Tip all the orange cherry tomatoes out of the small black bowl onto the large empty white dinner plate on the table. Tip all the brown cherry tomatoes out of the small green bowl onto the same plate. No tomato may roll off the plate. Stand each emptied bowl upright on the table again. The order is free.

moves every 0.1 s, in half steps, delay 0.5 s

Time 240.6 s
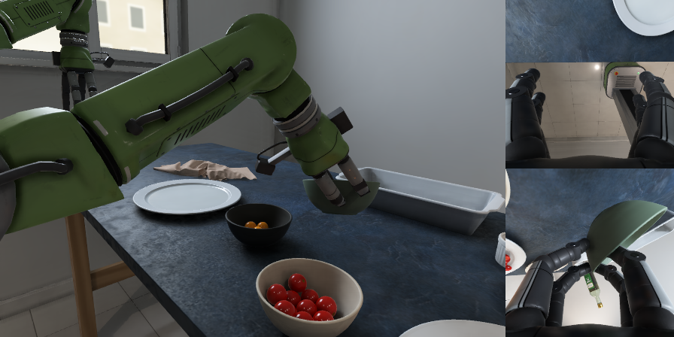C513 R538535367560573534487467594000t520494645i518508646m482510645r482496644e451512292 L393512451500600497564498423126t518574647i518426647m482426647r482574647e370475383

R416498569493478487500
R419502569492478486500i501467479m501471484r501525485
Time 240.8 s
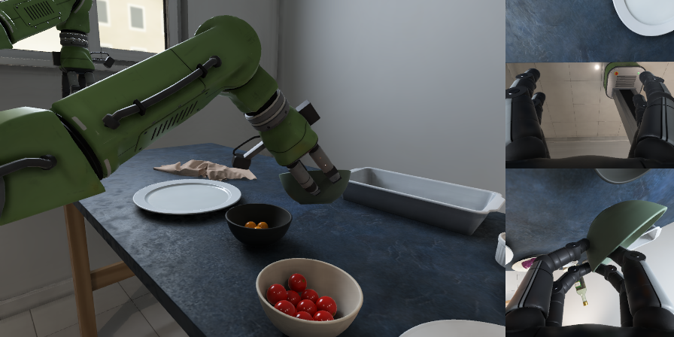C513 R529533375561571536478471593000t519494645i518508646m482510645r482496644e447513293 L393512451500600497564498423126t518574647i518426647m482426647r482574647e370475383

R419508569492478486500
R419510569492478486500i501467478m501471484r501525485
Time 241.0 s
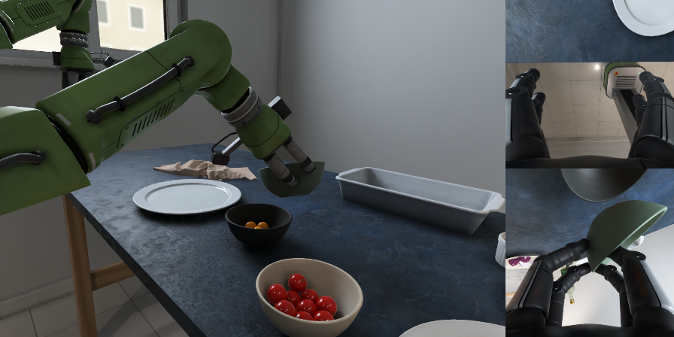C513 R520532383562569538470476592000t519494645i518508646m482510645r482496644e444513296 L393512451500600497564498423126t518574647i518426647m482426647r482574647e370475383

R421518567491476484500i501467477m501471483r501525485
R428524564491474484500
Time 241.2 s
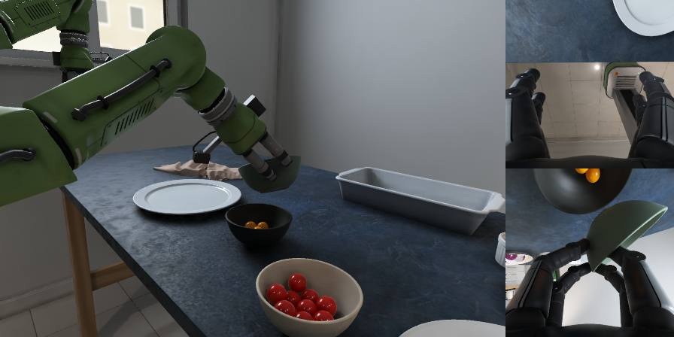C513 R511532391562567541461480590000t519494645i518508646m482510645r482496644e440513298 L393512451500600497564498423126t518574647i518426647m482426647r482574647e370475383

R438528554492474486500
R457524536495480488500
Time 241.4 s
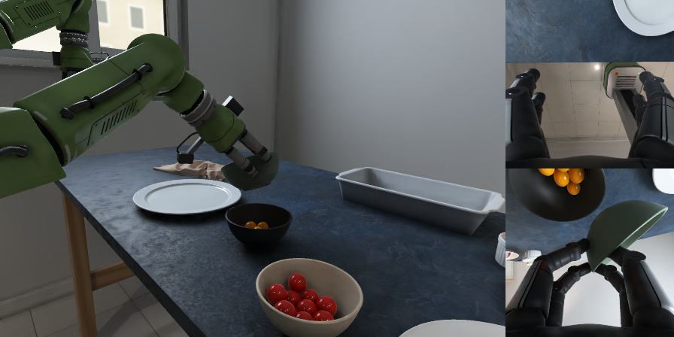C513 R503532399562565544453486587000t519494645i518508646m482510646r482496644e437513301 L393512451500600497564498423126t518574647i518426647m482426647r482574647e370475383

R475516520498486491500
R490508507499492496500
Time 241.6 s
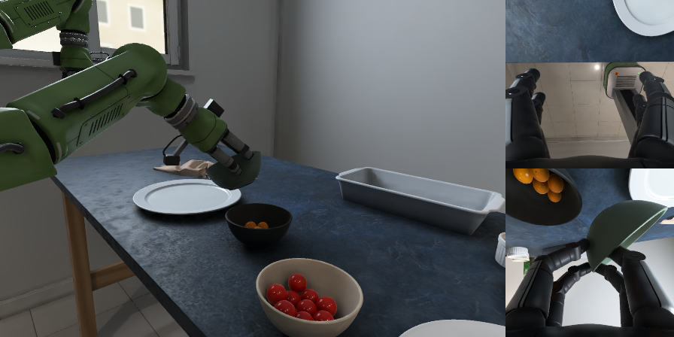C513 R494534407562563546446492584000t519494645i518508646m482510646r482496644e434513305 L393512451500600497564498423126t518574647i518426647m482426647r482574647e370475383

hold
Ri501466477m501470483r501525485
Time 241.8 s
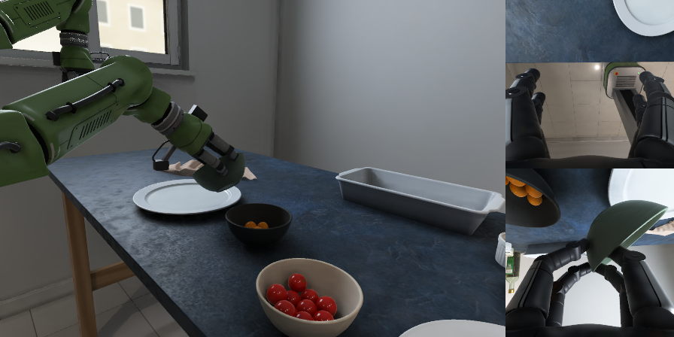C513 R487537414562561550438499578000t519494645i518508646m482510646r482496644e432512308 L393512451500600497564498423126t518574647i518426647m482426647r482574647e370475383

Ri501466477m501470483r501525485
R500496497501498499500i501466477m501471483r501525485
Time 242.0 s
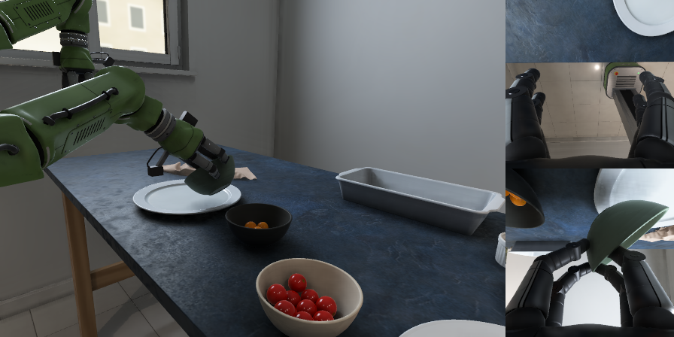C513 R483540418561560552433503574000t519494645i518508646m482510646r482496644e430512309 L393512451500600497564498423126t518574647i518426647m482426647r482574647e370475383

R499496501499496496500i501467477m501471483r501525485
R497498503493494490500i501466477m501471483r501525485
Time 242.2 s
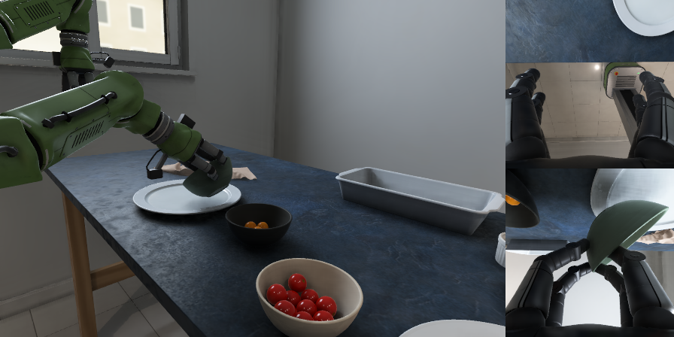C513 R482541419560560553432505573000t519494645i518508646m482510646r482496644e430512310 L393512451500600497564498423126t518574647i518426647m482426647r482574647e370475383

R495498507491492484500i501466477m501471483r501525485
R494500508491490481500i501466476m501471483r501525485
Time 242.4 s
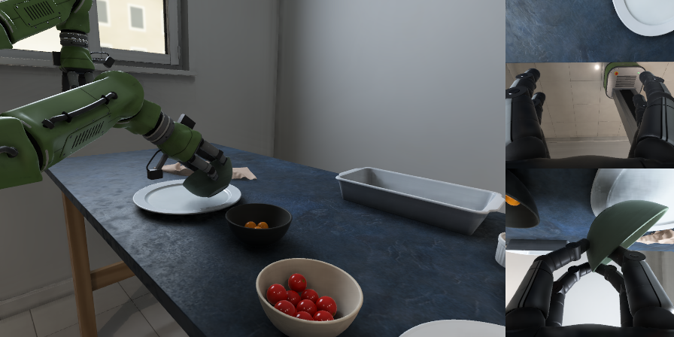C513 R482541419560560553431505573000t519494645i518508646m482510646r482496644e430513310 L393512451500600497564498423126t518574647i518426647m482426647r482574647e370475383

R493498510491490481500i501466476m501471483r501525485
R493496507492490480500i501466476m501471483r501525485
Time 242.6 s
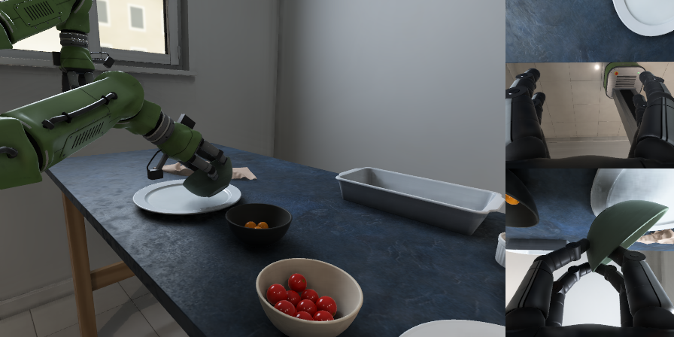C513 R482541419560559554431505572000t519494645i518508646m482510646r482496644e430513310 L393512451500600497564498423126t518574647i518426647m482426647r482574647e370475383

R491496505492492480500i501467477m501471483r501524485
R491496505492492483500i501467477m501471483r501524485
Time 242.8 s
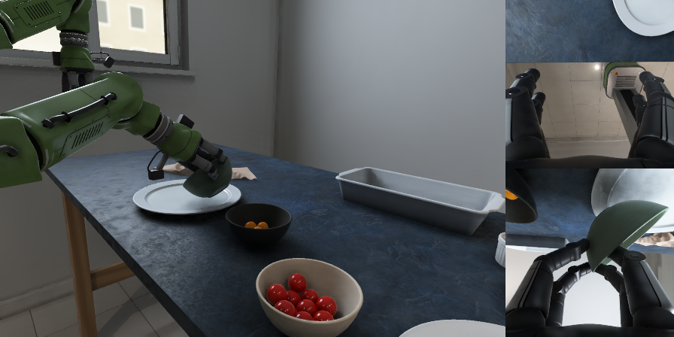C513 R482541420562558553429511570000t519494645i518508646m482510646r482496644e429512310 L393512451500600497564498423126t518574647i518426647m482426647r482574647e370475383

R491494505494492484500i501466476m502471483r502524485
R491496505494492484500i501466476m502471483r502524485
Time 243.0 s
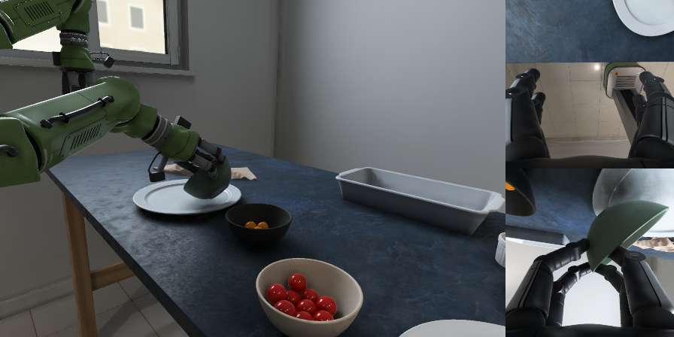C513 R482541421564556553428519567000t519494645i518508646m482510646r482496644e429512311 L393512451500600497564498423126t518574647i518426647m482426647r482574647e370475383

R488496505495492483500i501466476m502471483r502524485
R488494505495492483500i501466476m502471483r502524485
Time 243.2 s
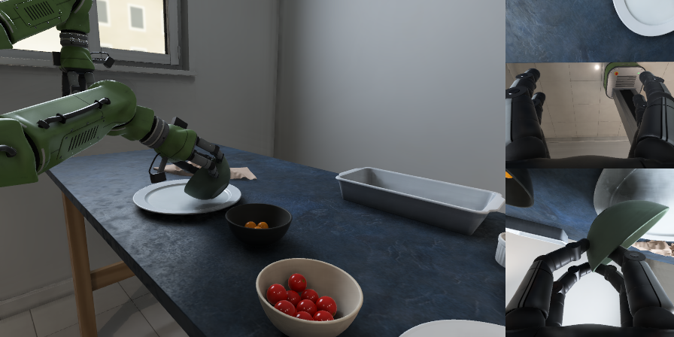C513 R481541422566553554427526563000t519494645i518508646m482510646r482496644e428512312 L393512451500600497564498423126t518574647i518426647m482426647r482574647e370475383

R490494504494492484500i501466477m502471483r502524486
R490494504494492484500i502466477m502471483r502524486
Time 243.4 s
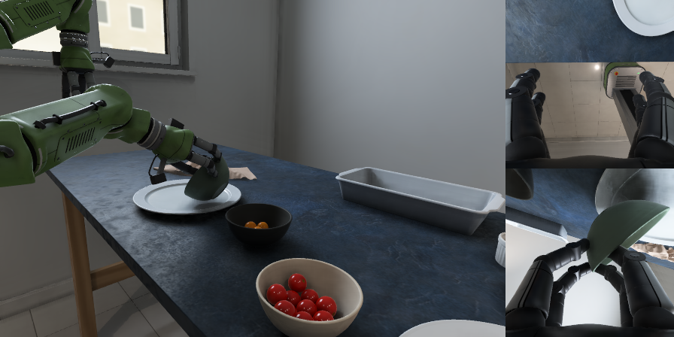C513 R480541423567550554427533560000t519494645i518508646m482510646r482496644e427512312 L393512451500600497564498423126t518574647i518426647m482426647r482574647e370475383

R487494504495492483500i502466476m502471483r502524485
R487494504495492483500i502466476m502471483r502524485
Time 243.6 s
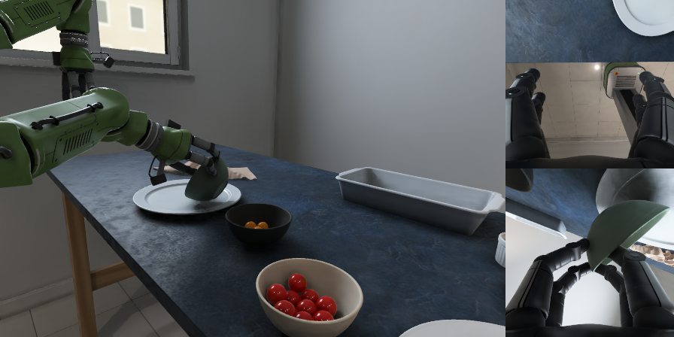C513 R479540424569548555428539557000t519494645i518508646m482510646r482496644e427512313 L393512451500600497564498423126t518574647i518426647m482426647r482574647e370475383

R490492504495492483500i502466476m502471483r502524485
R490494504495492483500i502466476m502471483r502524485
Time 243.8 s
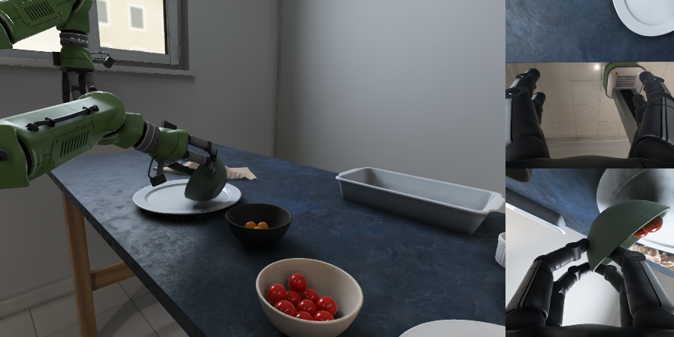C513 R478540425570545556429545554000t519494645i518508646m482510646r482496644e426512313 L393512451500600497564498423126t518574647i518426647m482426647r482574647e370475383

R489494502495492483500i502466476m502471483r502524485
R490494501495492483500i502466476m502471483r502524485
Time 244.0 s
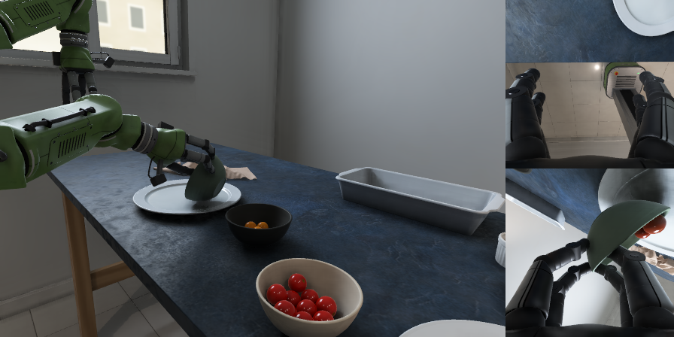C513 R477540426571542557430550551000t519494645i518508646m482510646r482496645e425512313 L393512451500600497564498423126t518574647i518426647m482426647r482574647e370475383

R492492500498492483500i502466476m502471483r502524486
R494492500498490483500i502466476m502471483r502524486
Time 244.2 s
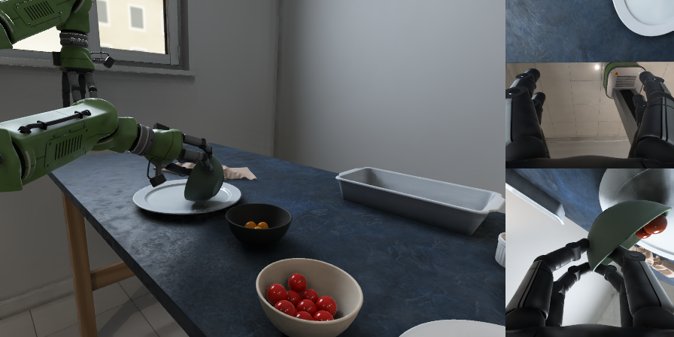C513 R476539427572539558432556547000t519494645i518507646m482510646r482496645e424513313 L393512451500600497564498423126t518574647i518426647m482426647r482574647e370475383

R496490498495490480500i502466476m502471483r502524486
R494490497495490477500i502466476m502471483r502525485
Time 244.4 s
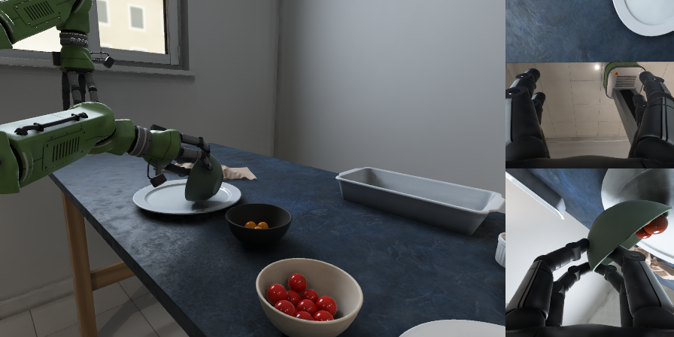C513 R475539428572535559434561544000t519494645i518507646m482510646r482496645e424513313 L393512451500600497564498423126t518574647i518426647m482426647r482574647e370475383

R492486497497490476500i502466476m502471483r502525485
R492484497497488476500i502466476m502471483r502525485
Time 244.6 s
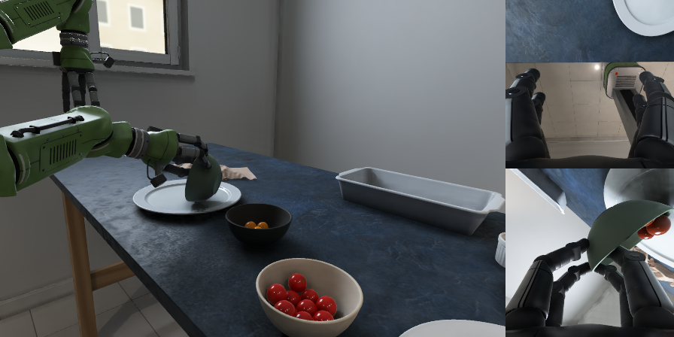C513 R474538428573532561437566541000t519494645i518507646m482510646r482496645e423514313 L393512451500600497564498423126t518574647i518426647m482426647r482574647e370475383

R494484497497490479500i502466476m502471483r502525485
R496490496499494484500i502466476m502471484r502525485
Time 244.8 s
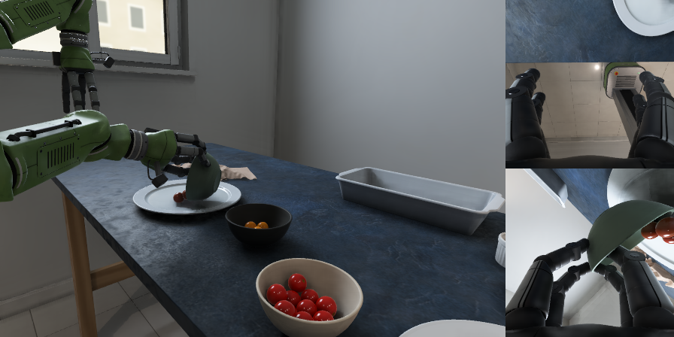C513 R473538429572528563440571537000t519494645i518507646m482510646r482496645e423514312 L393512451500600497564498423126t518574647i518426647m482426647r482574647e370475383

R497492497500496492500i502466476m502471484r502525485
Ri502466476m502472484r502525485
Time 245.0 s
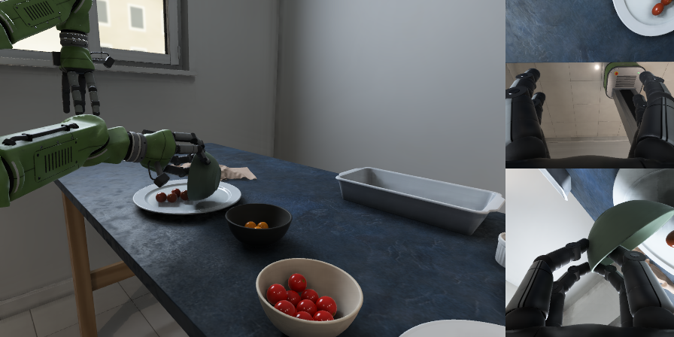C513 R473537429572523565445576534000t519494645i518507646m482510646r482496645e423515311 L393512451500600497564498423126t518574647i518426647m482426647r482574647e370475383

R499496496501500499500i502466476m502472484r502525485
R500498494i502466476m502472484r502525485
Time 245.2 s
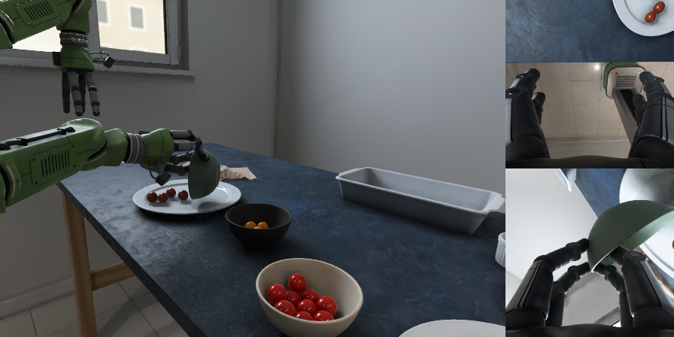C513 R472535429571518568451582530000t519494645i518507646m482510645r482496645e423517310 L393512451500600497564498423126t518574647i518426647m482426647r482574647e371475383

Ri502466476m502472484r502525485
Ri502466476m502472484r502525485
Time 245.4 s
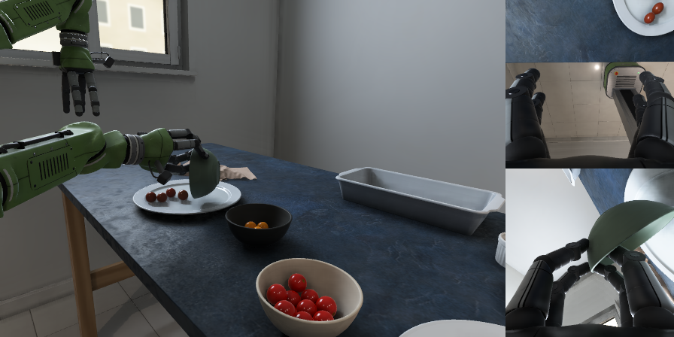C513 R471534429571515569454584529000t519494645i518507646m482510645r482496645e423518309 L393512451500600497564498423126t518574647i518426647m482426647r482574647e370475383

Rt498519489i502466476m502472484r502525485
Ri502466476m502472484r502525485
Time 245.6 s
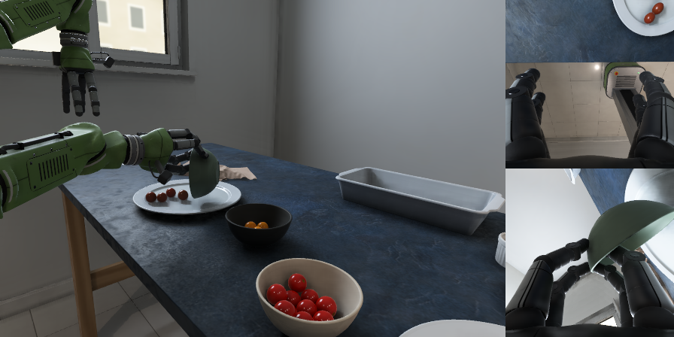C513 R471534429570515570454584529000t519494645i518507646m482510645r482496645e423518308 L393512451500600497564498423126t518574647i518426647m482426647r482574647e370475383

R502496496i502466476m502472484r502525485
Ri502466476m502472484r502525485
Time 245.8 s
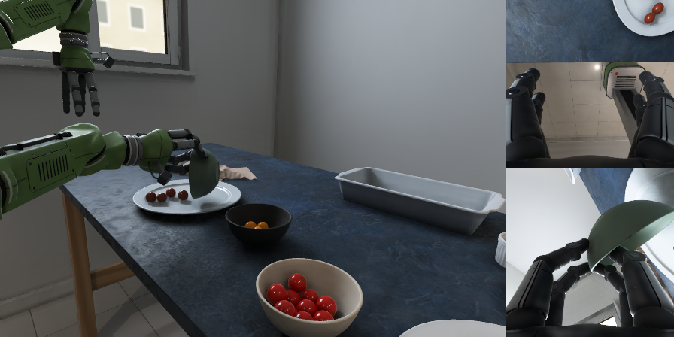C513 R471534429570514569454584529000t519494645i518507646m482510645r482496645e423518308 L393512451500600497564498423126t518574647i518426647m482426647r482574647e370475383

Ri502466476m502472484r502525485
Ri502466476m502472484r502525485
Ri502466476m502472484r502525485
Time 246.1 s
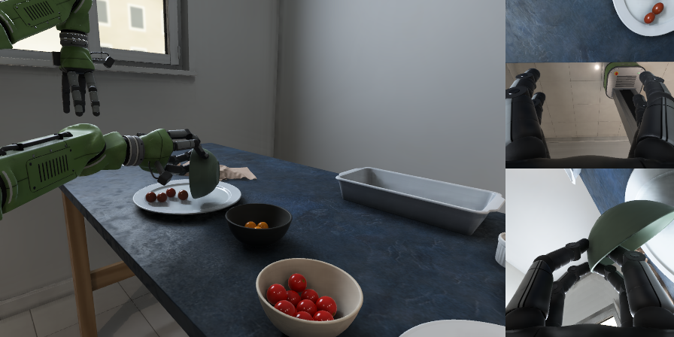C513 R471534429571514569454584529000t519494645i518507646m482510645r482496645e423518308 L393512451500600497564498423126t518574647i518426647m482426647r482574647e370475383

R502496493503502503500i502466476m502472484r502525485
R508496488507506507500i502466476m502472484r502525485
R515494481512510513500i502466476m502472484r502525485
R521494475515514516500i502466476m502472484r502525485
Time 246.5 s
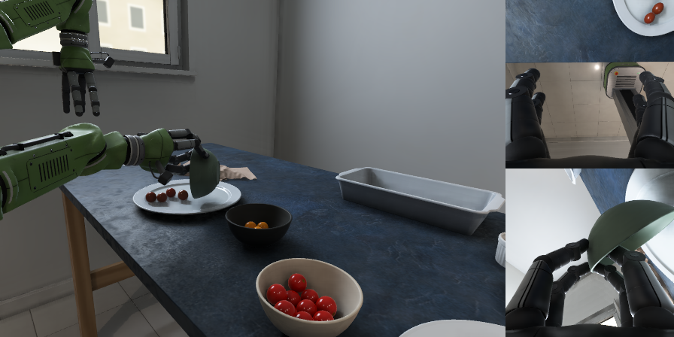C513 R472534429571514569454584529000t519494645i518507646m482510645r482496645e423518308 L393512451500600497564498423126t518574647i518426647m482426647r482574647e370475383

R527494470518516519500i502466476m502472484r502525485
R534494463520518522500i502466476m502472484r502525485
R540496458522520524500i502466476m502472484r502525485
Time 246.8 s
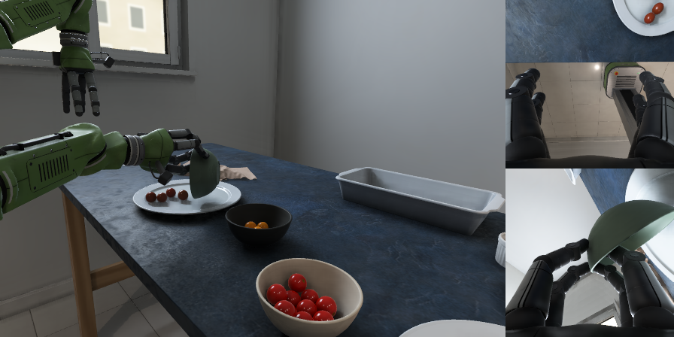C513 R472534429571515569454584530000t519494645i518507646m482510645r482496645e423518308 L393512451500600497564498423126t518574647i518426647m482426647r482574647e370475383

R544498454523522522500i502466476m502472484r502525485
R547498451523522522500i502466476m502472484r502525485e512500486
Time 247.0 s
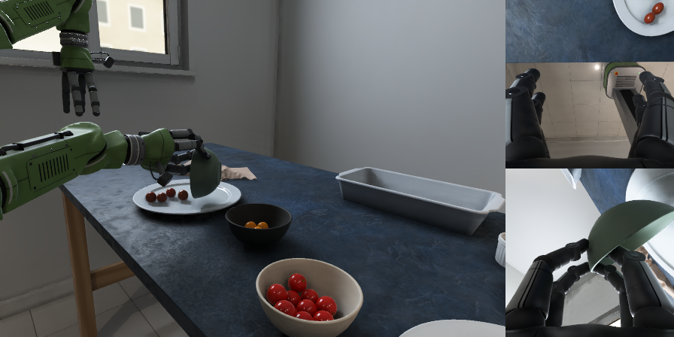C513 R473534427572515567451580535000t519494645i518507646m482510645r482496645e423518308 L393512451500600497564498423126t518574647i518426647m482426647r482574647e370475383

R549500450522520524500i502466476m502472484r502525485
R553502448522520524500i502467476m502472484r502525485
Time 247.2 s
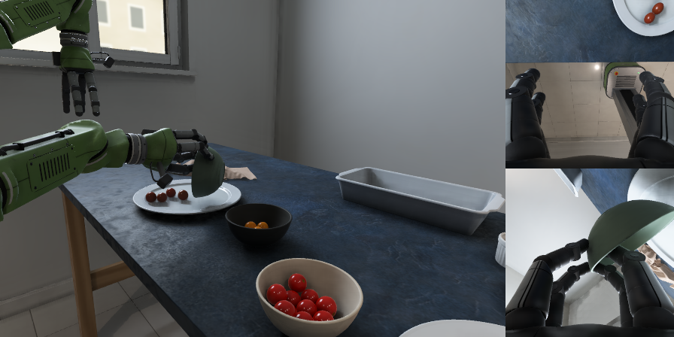C513 R476533424575516564448574542000t519494645i518507646m482510645r482496645e423519307 L393512451500600497564498423126t518574647i518426647m482426647r482574647e370475383

R555506444522520524500i502466476m502472484r502525485
R558502444522520524500i502467476m502472484r502525485
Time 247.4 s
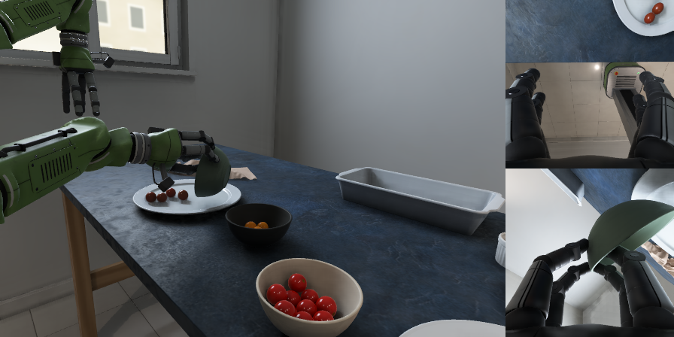C513 R480534420578518560445566551000t519494645i518507646m482510645r482496645e424520305 L393512451500600497564498423126t518574647i518426647m482426647r482574647e370475383

R559504443522520524500i502467476m502472484r502525485
R560506442522522524500i502467476m502472484r502525485
